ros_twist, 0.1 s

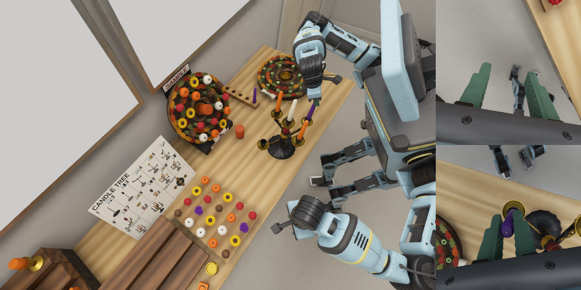R 342 -126 308, -34 6 -94, 19 98 0, 14. L 519 361 270, 0 0 -100, 10 -99 0, 44. Base. Camera 698 472 1113, 8 -46 -88, -99 3 -11

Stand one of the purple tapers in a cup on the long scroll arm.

right_twist: {linear: {x: 0.000, y: -0.001, z: -0.010}, angular: {x: 0.00, y: 0.00, z: 0.00}}
right_gripper: {position: 0.000}
left_twist: {linear: {x: 0.000, y: 0.000, z: 0.000}, angular: {x: 0.00, y: 0.00, z: 0.00}}
left_gripper: {position: 0.045}
cmd_vel: {linear: {x: 0.000, y: 0.000}, angular: {z: 0.00}}
